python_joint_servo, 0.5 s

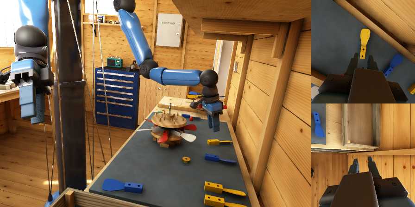R joints 20 -2 129 0 -84 -69, 506 -370 255, 64 -23 -73, 52 -57 64, 30. L joints 5 26 71 -11 -87 49, 627 307 98, 16 20 -97, 81 -58 1, 31. Torso joints 836. Base. Camera 1003 -512 432, -64 72 -27, 73 68 8
right.servo_j([0.349, -0.032, 2.252, 0.000, -1.471, -1.202])
right.gripper.move(0.030)
left.servo_j([0.091, 0.458, 1.238, -0.188, -1.514, 0.855])
left.gripper.move(0.031)
torso.move(0.836)
base.move(0.000, 0.000, 0.000)

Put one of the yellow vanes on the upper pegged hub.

left.servo_j([0.105, 0.522, 1.060, -0.190, -1.432, 0.914])
